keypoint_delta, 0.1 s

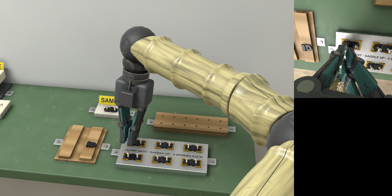R -41 676 892, -11 98 -16, 94 4 -35, 7. Camera 1533, 0 54 84, 100 0 0

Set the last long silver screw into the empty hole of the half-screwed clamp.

R500501500503500499494500503
